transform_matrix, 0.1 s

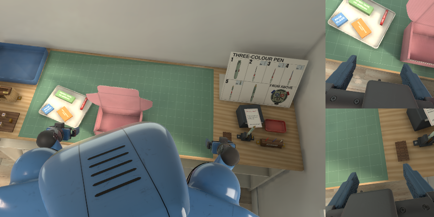R 419 -359 180, 57 0 -82, 0 -100 0, 94. L 419 360 179, 57 0 -82, 0 -100 0, 94. Base. Camera -77 -57 1381, 48 -2 -88, 7 -100 6
right matrix: 0.819 0.004 0.573 0.419 0.006 -1.000 -0.002 -0.359 0.573 0.005 -0.819 0.180; gripper: 0.094
left matrix: 0.821 0.001 0.571 0.419 0.001 -1.000 0.002 0.360 0.571 -0.001 -0.821 0.179; gripper: 0.094
base: 0.000 0.000 0.000

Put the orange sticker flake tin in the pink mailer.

right matrix: 0.819 0.004 0.574 0.418 0.006 -1.000 -0.001 -0.360 0.574 0.004 -0.819 0.180
left matrix: 0.821 0.002 0.571 0.418 0.000 -1.000 0.002 0.360 0.571 -0.002 -0.821 0.180
base: 0.006 0.052 -0.006
